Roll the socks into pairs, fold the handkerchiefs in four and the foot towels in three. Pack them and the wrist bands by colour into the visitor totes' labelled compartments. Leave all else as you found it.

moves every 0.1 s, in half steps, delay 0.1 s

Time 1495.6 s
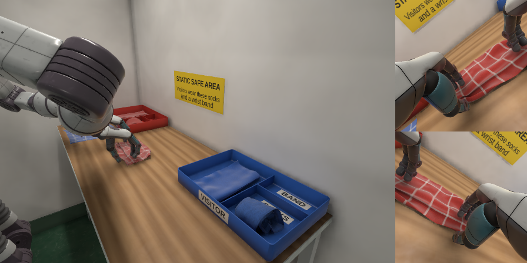C521 R422611460513599509583484553054t521520653i530593655m506596655e448516350 L399611502515599507411516458052t521479653i530407655m506406655e258564527

R493500495 L495500495t500501500
R495498495498500502500t500501500 L495500495500500502500e503494506
R495500495e503492504 L495500495498500504500e503494506
R494500497498498502500 L494498497e502498504
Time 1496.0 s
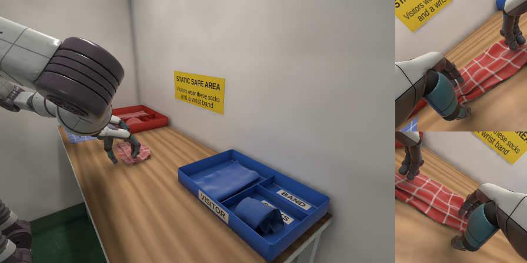C521 R421611459512599508584486553059t521518653i530598655m506597655e448515350 L397611501513599507411515457059t521482653i530403654m506403654e258563528

R494500497 L495500495
R495500495500500502500 L495502495500500502500
R497498496500500502500 L495498495500500502500
R495500495 L495500495
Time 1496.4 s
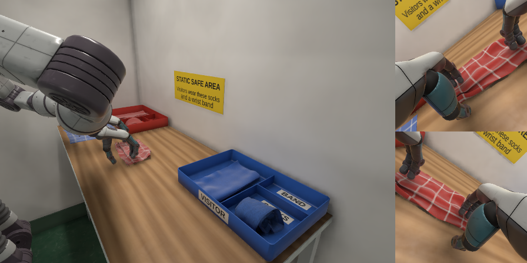C521 R420611458511599507583487554058t521519653i530598655m506597655e448515349 L396611500512599505411513457059t521482653i530403654m506403654e258564528

R493500495498500502500 L495502495500500502500
R495500495 L495500495
R494500497498500502500 L495498495498500502500
R495500495 L495500495
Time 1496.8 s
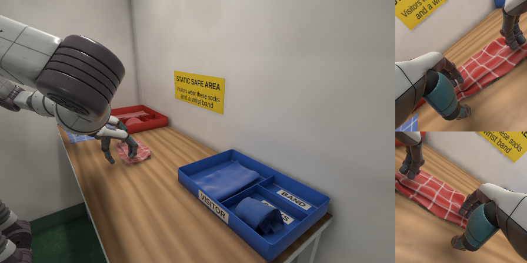C521 R419611457510599506584488554058t521519653i530598655m506597655e448515349 L395611499511599505410512457059t521482653i530403654m506403654e257564527

R495498495500500502500 L495500495500500502500
R496500498 L496500498500500502500
hold
L500500500
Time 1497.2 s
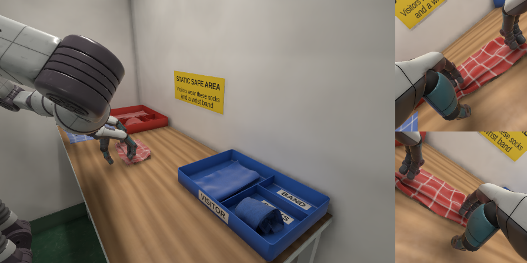C521 R417611456509599506584489554058t521519653i530598655m506597655e448515349 L394611499510599504410511457059t521482653i530403654m506403654e257564528

hold
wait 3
R500498498 L498498500
hold
L500500500
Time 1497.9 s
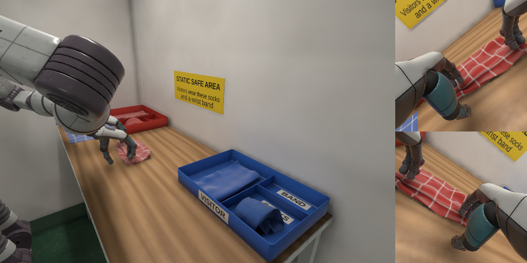C521 R418611456509599506584489554058t521519653i530598655m506597655e448515348 L394611499510599504410511457059t521482653i530403654m506403654e257563528

hold
hold
R500490502498500502500 L500490500500498502500
R502480502498498504500 L498482498498498504500
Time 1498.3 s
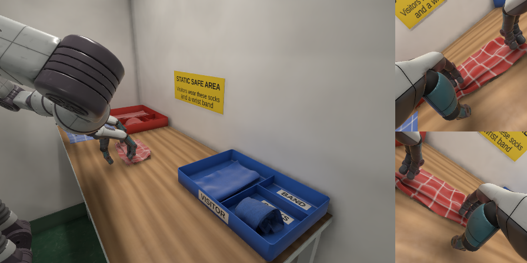C521 R417610456508600505584490554058t521519653i530598655m506597655e448515349 L394610499509600504410510457059t521482653i530403654m506403654e257564528

R505470505498496504500e508470497 L500472498497496506500
R507470505495496505500 L502470500497496506500
R515472512495496505500 L509470505497496506500
R520480517495496507500 L515478512497496506500
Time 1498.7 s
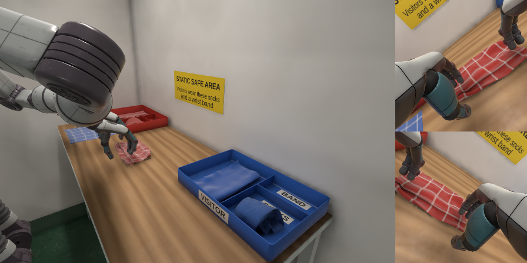C521 R419604457505600503582494556058t521519653i530598655m506597655e450509348 L394604499505600502411506454059t521482653i530403654m506403654e261563529

R530488522497496506500 L522486519497496506500
R535492524498496504500e507478509 L528492521497496506500e535494508
R534498522498498504500 L530496522497496506500
R530496522498498504500 L528498520
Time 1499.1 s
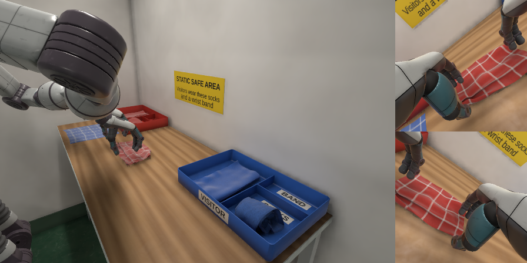C521 R425602462501600501581498559058t521519653i530598655m506597655e451505350 L399602502501600500413501452059t521482653i530403654m506403654e267562530

R520498517 L520498515500498502500
R517496512500498502500 L513498510500498502500
L507498505
hold
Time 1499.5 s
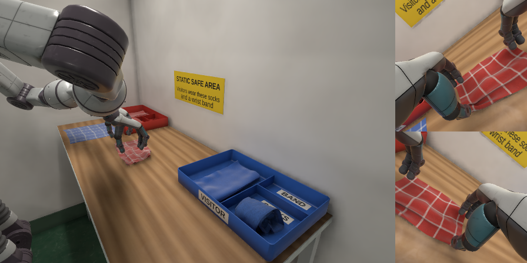C521 R429602464499600500580501559058t521519653i530598655m506597655e452504350 L402602505500600500413500451059t521482653i530403654m506403654e271562530

L500500500
hold
R502500502t500502500i500498500m500498500 L502500502t500498500i500501500m500501500
R505502507500498500500t500505500i500495500m500495500 L505502507t500496500
R510504513500496500500t500505500i500495500m500495500 L513504512t500493500i500504500m500502500
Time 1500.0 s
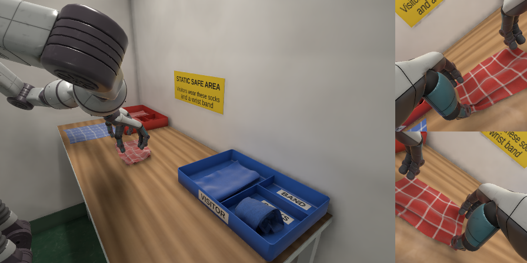C521 R429602465499600500580501560054t521521653i530596655m506595655e452504351 L403602505500600500413500450057t521480653i530403654m506403654e271562530

R518506518500494498500t500501500i500499500m500499500e502494514 L518506516t500499500i500501500m500501500
R521508523500494498500t500507499i500495499m500498499 L524506519t500502500
R523508525500494500500t500501500i500498500m500498500 L525508523
R525510525500494500500t500503500i500497500 L525508523
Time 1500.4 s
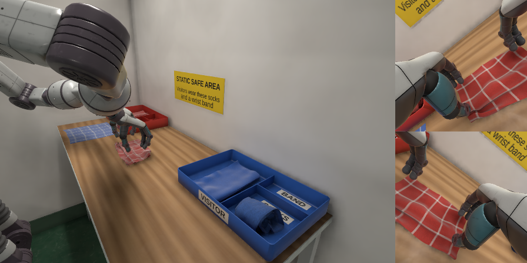C521 R433604469500600499578500563045t521526653i530590654m506592654e452503354 L407604509500600500413500451055t521479653i530404654m506404654e274562530

R523510525502492500500t500499500i500501500 L524510521
R519514523502492500500 L522514517500498498500
R516520516t500499500e500502516 L516522514
R511526511 L511528509
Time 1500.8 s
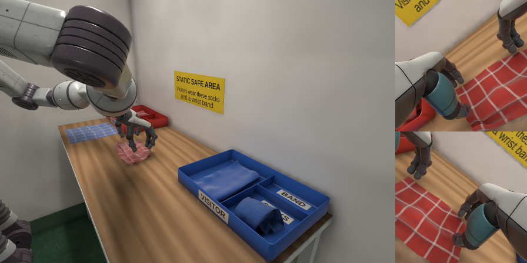C521 R438607474500600500574500567045t521525653i530591654m506591654e452503357 L412607513500600500414500450055t521480653i530404654m506404654e277563529

R507528507 L505530507e500502498
R503528504 L502528502
R502522500 L502520502
R502516500 L502516500
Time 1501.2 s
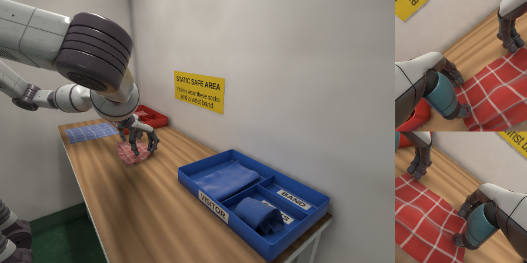C521 R439612475500600500574500567046t521525653i530591654m506591654e451506358 L413612514500600500414500450055t521480653i530404654m506404654e278564529

hold
L500504500
hold
hold
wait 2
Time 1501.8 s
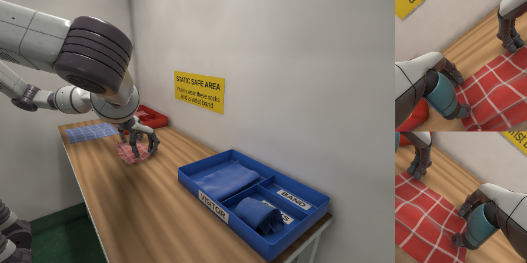C521 R439613475500600500575500567046t521525653i530591654m506591654e451507358 L413613514500600500414500450055t521480653i530404654m506404654e277564528

hold
R500502500
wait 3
R500502500 L500502500
R500504500 L500504500
R500506500 L500506500
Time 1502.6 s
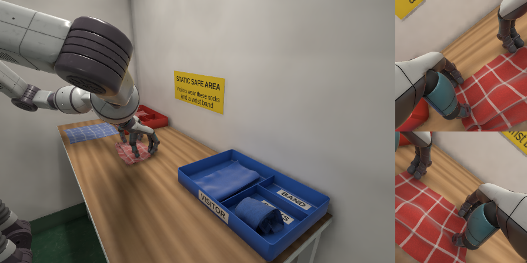C521 R439614475500600500575500567046t521525653i530591654m506591654e451507358 L413613514500600500414500450055t521480653i530404654m506404654e277564528

R500504500 L500506500
R500504500 L500506500
R500506500 L500506498
R500506500 L500506498
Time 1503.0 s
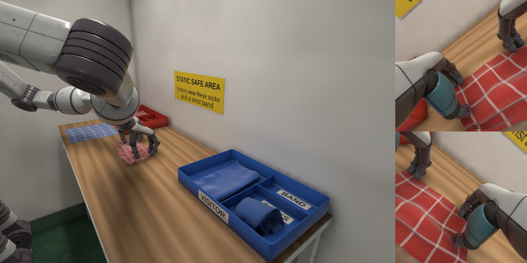C521 R439615475500600500575500567046t521525653i530591654m506591654e451508358 L413615514500600500414500450055t521480653i530404654m506404654e277564528

R500506500 L500506500
Ri500500501 L500508500
hold
L500506500
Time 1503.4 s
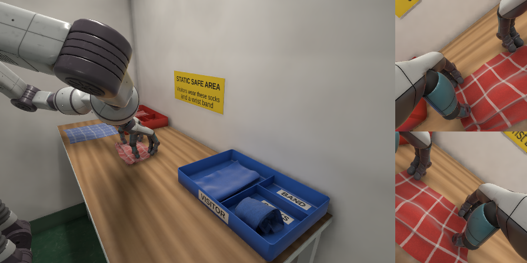C521 R439615475501600501575499567045t521525653i529591655m506591654e451508358 L413615514500600500414500450055t521480653i530404654m506404654e277564528

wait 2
R498506498t500503500i500496500m500496500 Lt501497500i500503500m500503500
R496504498t500505500i500494500m500495500 L496506500t501495500i500505500m500504500
R497504496m500495500 L494504497m500504500
R497504496t500504500i500494500m500495500 L494504497i500504500m500504500
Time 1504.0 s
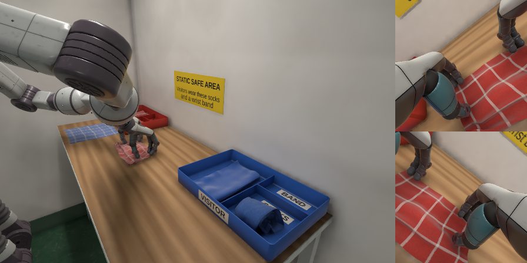C521 R439614475501600501575499567038t521528653i529587655m506587654e451509358 L413615514500600500414500450050t521477653i530407654m506407654e277564528

R497504496t500504500i500494500m500495500 L496504498t500496500i500504500m500504500
R497506496t500504500i500494500m500495500 L494504497i500504500m500504500
R497506494t500504500i501494500m500495500 L494506497t500497500i500504500m500504500
R495504493t500504500i501494500m500495500 L494506497t501497500i500504500m500504500
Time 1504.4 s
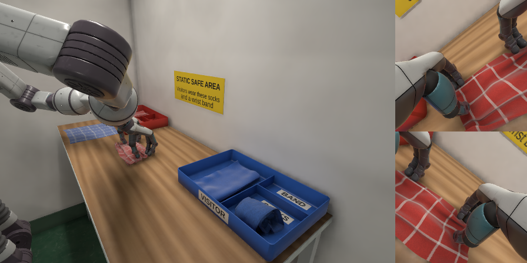C521 R438614474501600501574499567027t521533653i529580655m506581655e451509357 L411615513500600500413500450040t521473653i530412654m506412654e276565528

R495506495t500504500i500494500m500495500 L494506497t501497500i500504500m500504500
R495506495t500504500i500494500m500495500 L492506497t501497500i500504500m500504500
R495506495t500505500i500495500m500495500 L492506497t500497500i500504500m500504500
R495506493t500505500i500494500m500495500 L492508497i500504500m500504500
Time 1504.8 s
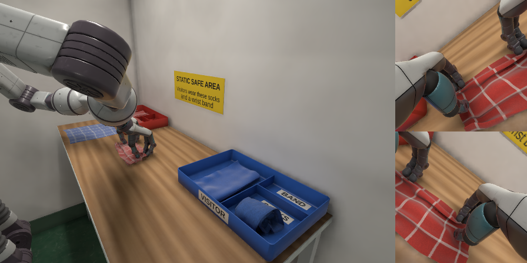C521 R437614473500600501574499567016t522538653i530573655m506574655e451509357 L410615512500600500413500450031t521468653i530417654m506417654e275565528

Rt500505500i500494500m500495500 L492508497t500498500i500504500m500504500
R497506494t500505500i500494500m500495500 L492508497t500498501i500504500m500504500
R495508493t500505500i500494500m500495500 L492508497i500504500m500504500
R495508493498500500500t500505500i500494499m500494500 L492508497t500498501i500504500m500504500
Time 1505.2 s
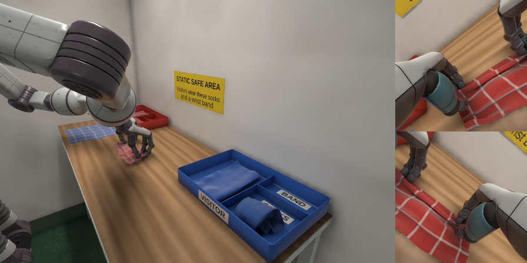C521 R436614472500600501574499567003t522544653i530566655m506568655e451509356 L409615512501600500414501450021t521463653i530422654m506422654e274565527

R495508493t500506500m500494500 L492508497t500498500i500504500m500504500
R495506495t500506499i500497499m500495499 L492508497t500498500i500504500m500504500
R497508496t500508497i499492497m500497498 L492508497t500498501i500504500m500504500
Rt502520493i498484494m501493496 L492506497i500504500m500504500
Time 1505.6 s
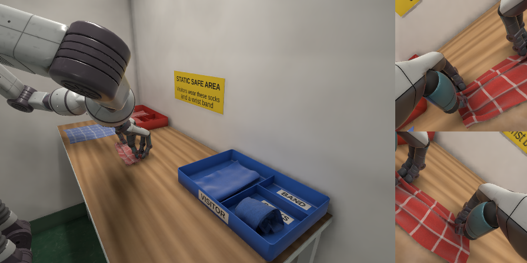C521 R435614472501600501574499567000t522546654i530565655m506563655e450509356 L408615511501600500414501450011t521458652i530427654m506427654e272565527

R500506496t503531487i498477490m501490494 L494506497t500498501i500504500m500504500
R500506496t504534486i499476489m501489494 L496508500t500498501i500505500m500504500
Ri499476489 L498508500t500497500i500505500m500505500
Lt500496500i500505500m500505500
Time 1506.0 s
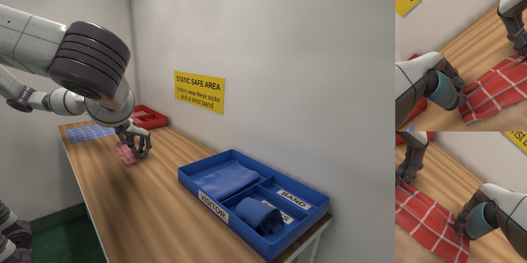C521 R435615471501600500574499567000t521547654i529563655m505562654e450509355 L407615510501600500414500450002t521454653i530432655m506432654e272565527

R500508498 Lt500496500i500506500m500505500
Lt500495500i500506499m500505500
Lt501488497i499509497m500505498
L498508500t503475491i499518493m501509495
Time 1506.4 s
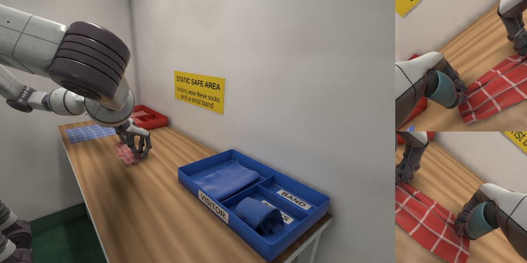C521 R435615471501600500574499567000t521547654i530563655m505562654e450509355 L407615510501600500414500450000t521453654i530435656m506436656e272565527

Lt504465485i498524489m501512493
hold
hold
L500508502
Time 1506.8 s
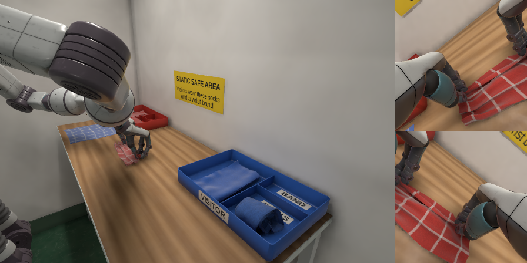C521 R435615471501600500574499567000t521547654i530563655m505562654e450509355 L407615510500600500414500450000t521452654i532437655m505438654e272565527

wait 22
R502502500 L498502502
R502496500 L500494502
R502486500 L500486502
R500478498 L500476500
R498474498 L500474498
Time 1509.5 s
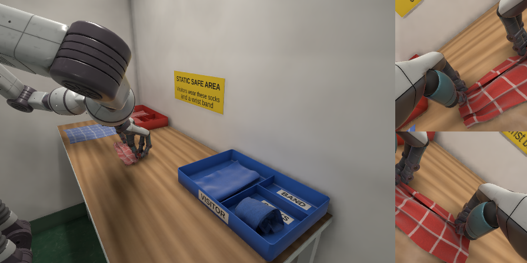C521 R435612472500600500574499567000t521547654i530563655m505562654e451508355 L407613510500600500414500450000t521452654i532437655m505438654e272564528

R498474498 L500474498
R500476500e504478500 L500474500500500502500
R500478502498498502500e506478503 L500476500
R500482502 L500482500
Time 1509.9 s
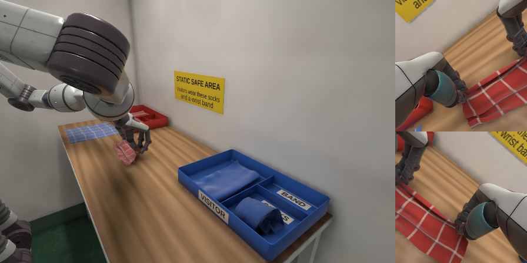C521 R435607471501600500574499567000t521547654i530563655m505562654e452504354 L407607510500600500414500450000t521452654i532437655m505438654e274563529

R500490500 L498492498
hold
R500498500
hold
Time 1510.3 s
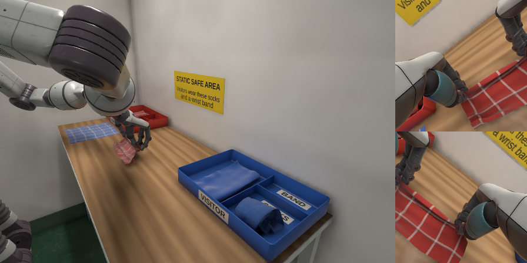C521 R435604472500600499574500567000t521547653i530563655m505562654e452503354 L408604510500600500414500450000t521452654i532437655m505438654e274563529

L500502500
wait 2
L500502500
L500504500
hold
